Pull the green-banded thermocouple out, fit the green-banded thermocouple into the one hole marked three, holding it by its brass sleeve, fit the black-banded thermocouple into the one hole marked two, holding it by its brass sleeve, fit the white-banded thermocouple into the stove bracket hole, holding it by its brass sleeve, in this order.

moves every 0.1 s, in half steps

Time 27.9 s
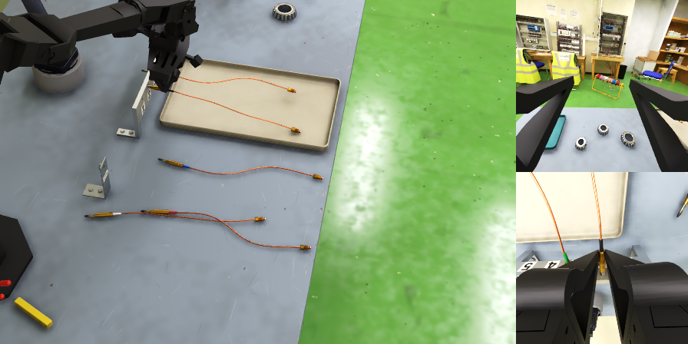C547 R457774556481598504481500402007 L504723676596500471472496404066

R480466514
R480474514506498499500
R480484514504496499500
R477492517502496502500
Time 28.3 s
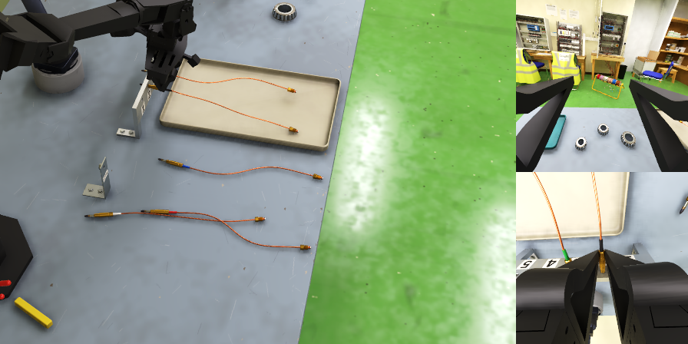C547 R457774557481598504481501402007 L504723676596500471472496404066

R475494519
R474478523504494501500
R471462528506494499500
R457464530506492497500
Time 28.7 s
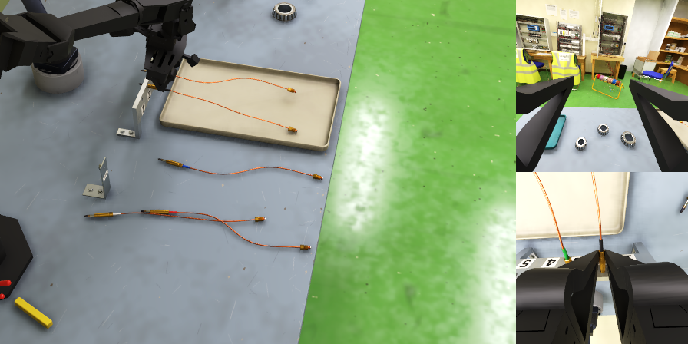C547 R456774557481598504481500402007 L504723676596500471472496404066

R441468533503488495500
R424472541503486493500
R411474549503482495500
R414482551505480505500
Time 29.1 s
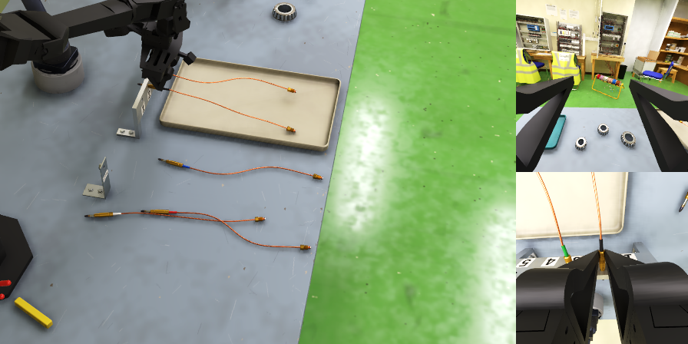C547 R455773557485599503480500402007 L504723676596500471472496404066

R420488552507480517500
R422488551509480525500
R426488550507482529500
R424482551508480519500
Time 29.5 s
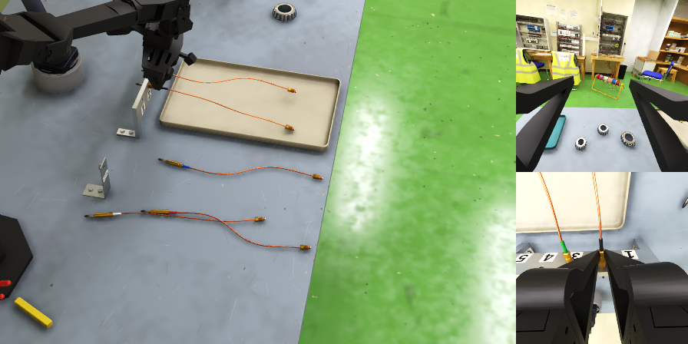C547 R454773557478598504483500402007 L504723676596500471471496404066

R420478550507478507500
R420476550506482499500
R420476550505488495500
R420482550502490502500
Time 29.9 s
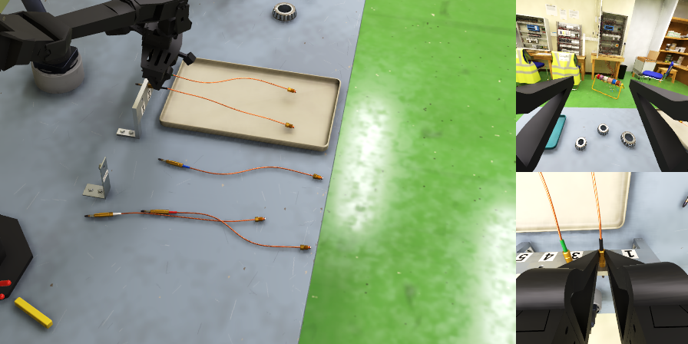C547 R454773557481598504482500402007 L504723676596500471471496404066

R420488552503490507500
R413490557504482511500
R403490561504476511500
R402490561504474511500
hold
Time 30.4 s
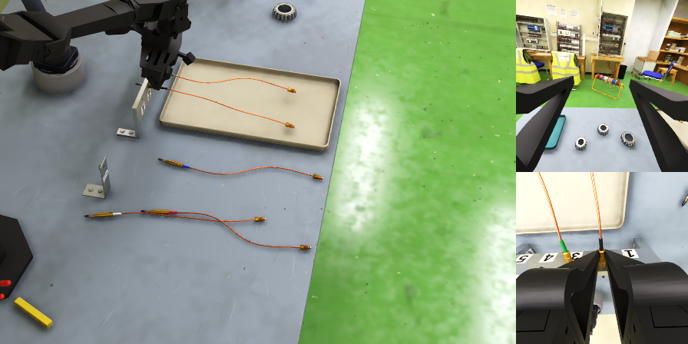C547 R454773557481598503481500402007 L504723676596500471471496404066

hold
R451484533505488503500
R494480509504498497500
R510476500505502495500
R516476497505504495500
R512476500505502495500
R505476505
R503476506505500495500
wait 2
R503476506505500495533
hold
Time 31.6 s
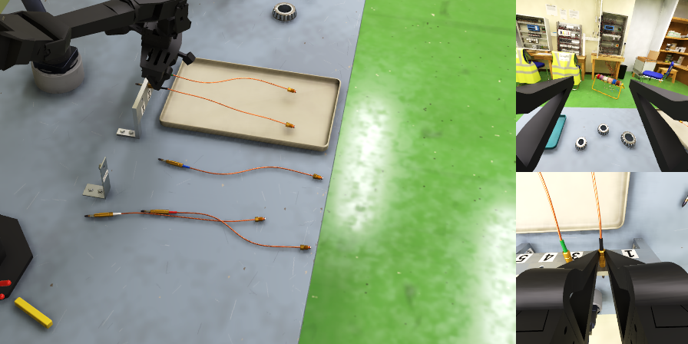C547 R454773557481598503482500402012 L504723676596500472472496404066

hold
R503476504504500497500
hold
hold
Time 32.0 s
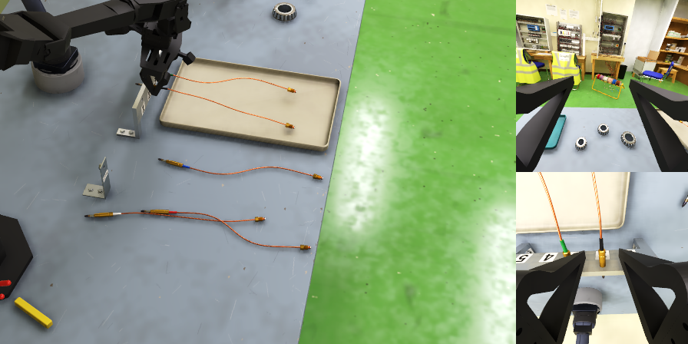C547 R454773557481598503482500402040 L504723676596500472472496404066

R509460502505500495500
R520428498507500493500
R534412475506502491500
R549416438506508487500
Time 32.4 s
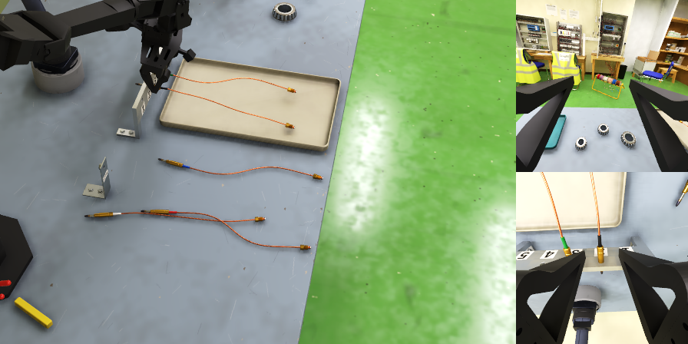C547 R455770556480598502482499402040 L504723676596500472472496404066

R563434403503516483500
R571456377499526482500
R571470367494532479500
R568476365494536477500
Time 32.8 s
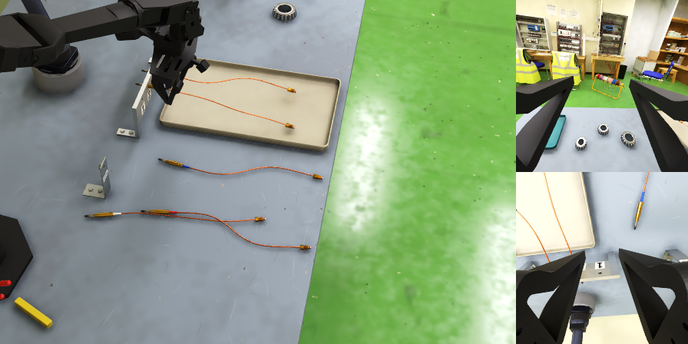C547 R464765540487599502472498404040 L504723676596500472472496404066

R567480368493538473500
R565486370493540471500
R567492369491540471500
R569496367491540471500
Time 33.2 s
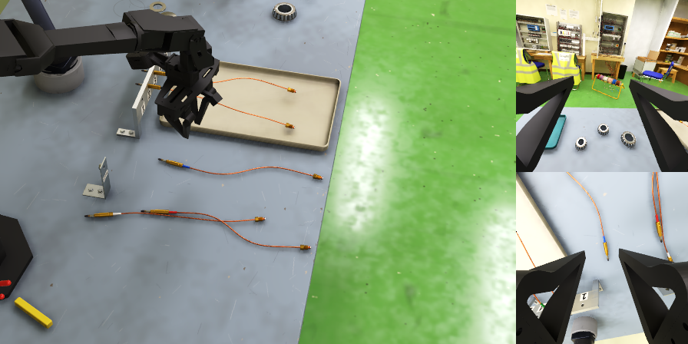C547 R473766522498600498455497411040 L504723676596500472472496404066

R569504367491540473500
R568516365490538478500
R567524368490532479500
R564530372493524483500
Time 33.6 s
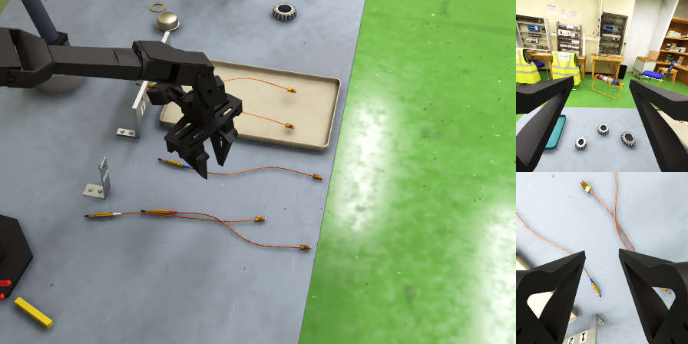C547 R484771499509599490435498424040 L504723676596500472472496404066

R555538390494516487500
R543540415
R531530445
R517516472
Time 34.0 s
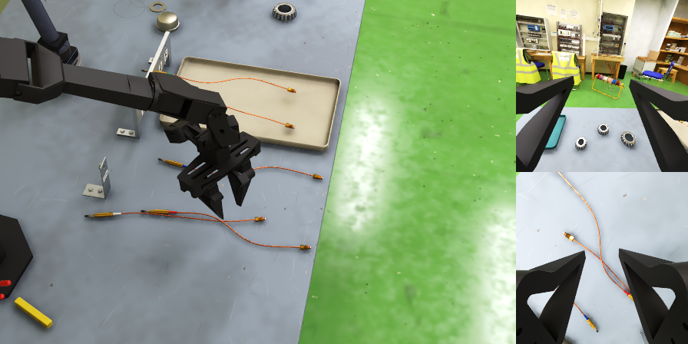C547 R491778484513598487430499429040 L504723676596500472472496404066

hold
hold
hold
R503510506502500498478
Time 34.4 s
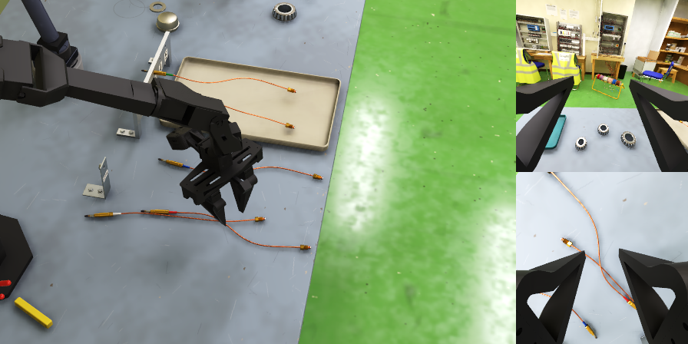C547 R492779483513598487430499428040 L504723676596500472472496404066

R501528514
R499542516
R501544516
R503540507501500496500
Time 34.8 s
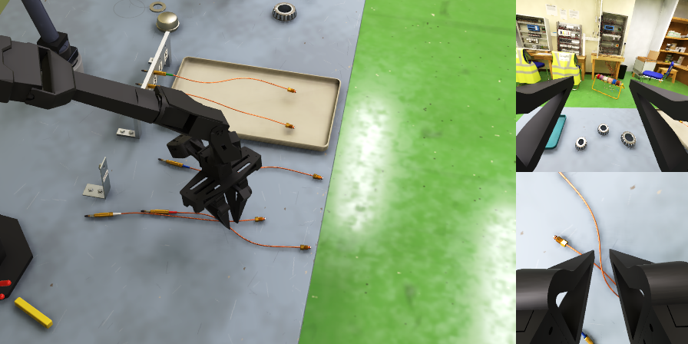C547 R492786484513598487430500428018 L504723676596500472472496404066

R506534497501502496500
R507520495
hold
hold
